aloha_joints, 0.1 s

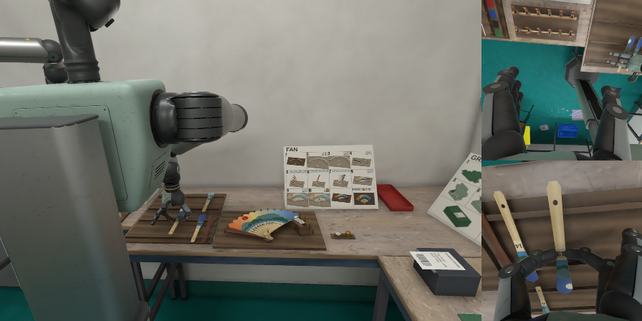R joints 81 11 -113 101 -67 -13 89, 409 -8 41, 0 1 -100, 0 100 1, 9, tips 0 -15 129, 23 94 136, 0 11 131, -23 95 135. L joints 161 55 -143 119 -84 35 -132, 418 360 415, -1 0 -100, 0 -100 0, 126, tips 0 76 145, 23 -74 147, 0 -74 147, -23 -74 147. Torso joints 825. Base. Camera -510 -392 632, 94 11 -33, 10 -99 -5
[2.805, 0.959, -2.498, 2.084, -1.458, 0.612, -2.296, 1.00, 0.000, 0.076, 0.145, 0.023, -0.074, 0.147, 0.000, -0.074, 0.147, -0.023, -0.074, 0.147, 1.418, 0.190, -1.967, 1.759, -1.166, -0.233, 1.550, 0.07, 0.000, -0.015, 0.129, 0.023, 0.094, 0.136, 0.000, 0.011, 0.131, -0.023, 0.095, 0.135, 0.825, 0.000, 0.000, 0.000]

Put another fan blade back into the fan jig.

[2.805, 0.956, -2.496, 2.085, -1.458, 0.614, -2.293, 1.00, 0.000, 0.076, 0.145, 0.023, -0.074, 0.147, 0.000, -0.074, 0.147, -0.023, -0.074, 0.147, 1.461, 0.294, -1.930, 1.879, -1.209, -0.227, 1.628, 0.00, 0.000, -0.013, 0.128, 0.023, 0.090, 0.138, 0.000, 0.007, 0.129, -0.023, 0.092, 0.138, 0.824, 0.000, 0.000, 0.000]
